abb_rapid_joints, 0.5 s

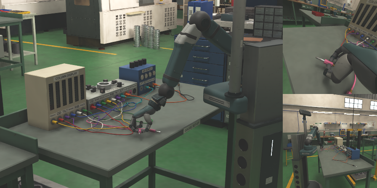R joints -80 43 115 -22 39, 126 574 17, -33 28 -90, 64 77 0, 0, tips 19 35 106, 19 56 107, 7 44 64. Torso joints 665. Base. Camera -1464 1603 767, 80 -52 -28, -55 -84 0
MoveAbsJ [-80.1,42.7,115.1,-22.0,38.8], vmax, fine, tool0;
g_MoveTo 0.0;
Set_thumb [18.9,35.1,105.8];
Set_index [18.9,56.4,106.9];
Set_middle [6.5,43.6,64.4];
Set_torso [665.1];
Set_base [0.0,0.0,0.0];

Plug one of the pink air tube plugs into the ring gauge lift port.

MoveAbsJ [-80.1,25.9,123.5,-13.7,38.9], vmax, fine, tool0;
Set_thumb [19.8,48.7,97.1];
Set_index [21.8,43.4,99.1];
Set_middle [6.5,45.2,61.7];
Set_base [0.1,0.0,0.0];
